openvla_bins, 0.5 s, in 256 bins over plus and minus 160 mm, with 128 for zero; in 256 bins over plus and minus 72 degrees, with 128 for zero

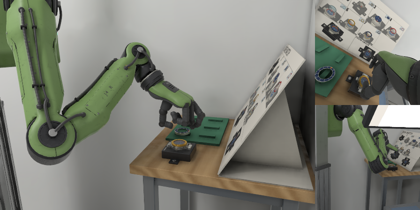R 63 66 741, 11 96 26, 91 1 -42, 29, tips 16 16 107, 16 77 107, 6 43 74, -10 40 66. Base. Camera 331, -3 -96 -27

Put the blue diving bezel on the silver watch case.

134 117 140 111 98 117 76 128 128 128 128 128 128 128 128 128 128 128 128 128 128 128
